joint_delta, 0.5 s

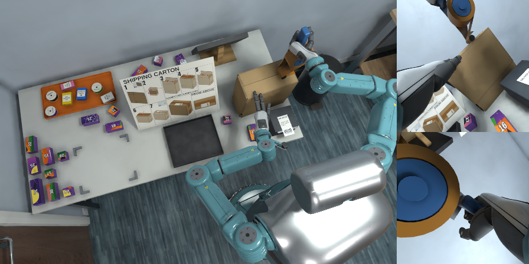R joints 72 61 -57 126 1 -73 -13, 572 -344 1260, 67 -74 -1, 74 67 6, 0, tips 1 32 121, 16 39 71, 6 39 67. L joints 64 10 -91 113 -1 -80 78, 432 -104 976, 39 -19 -90, -81 39 -43, 34, tips 55 -104 75, 27 -147 93, 4 -158 96. Torso joints 350. Base. Camera 173 343 2226, 26 -14 -96, -51 -86 -1

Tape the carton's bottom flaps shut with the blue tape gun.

R519435463485469454482500t500501500i499500497m502502492 L498499499487511508497484t501500500i500506506m501508510 B500500500
